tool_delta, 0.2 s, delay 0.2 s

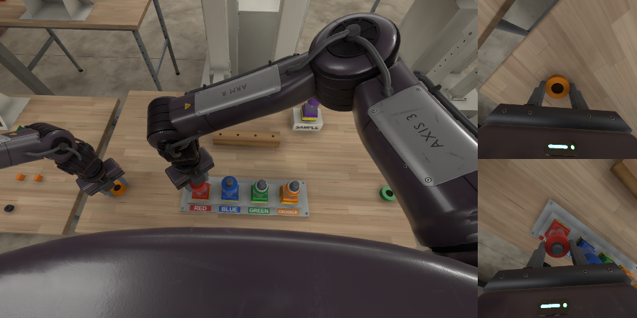R -120 581 233, 0 100 0, 79 0 61, 46. L -408 680 252, 0 100 0, 74 0 68, 45. Base. Head 2 62. Camera 695, 0 88 47, 100 0 0

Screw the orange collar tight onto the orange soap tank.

R499499502500500557487 L500500500500500500486 B500500500
